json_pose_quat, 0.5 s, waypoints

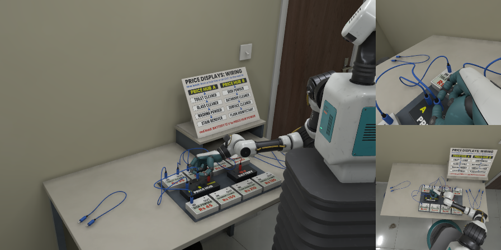R 434 -295 76, 42 65 -63, 86 -52 4, 2, tips 18 34 106, 18 57 108, 7 45 63, -10 43 56, -22 42 50. Base. Camera 559 962 899, -6 -90 -42, -100 6 2
{"arm": {"position": [0.434, -0.295, 0.076], "rotation": [0.196, -0.784, -0.451, -0.380], "gripper": 0.002, "thumb": [0.018, 0.034, 0.106], "index": [0.018, 0.057, 0.108], "middle": [0.007, 0.045, 0.063], "ring": [-0.010, 0.043, 0.056], "little": [-0.022, 0.042, 0.050]}, "base": [0.000, 0.000, 0.000]}

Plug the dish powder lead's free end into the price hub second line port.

{"arm": {"position": [0.434, -0.295, 0.058], "rotation": [0.196, -0.782, -0.451, -0.383], "gripper": 0.000, "thumb": [0.018, 0.038, 0.104], "index": [0.019, 0.053, 0.105], "ring": [-0.010, 0.043, 0.055], "little": [-0.021, 0.042, 0.051]}}
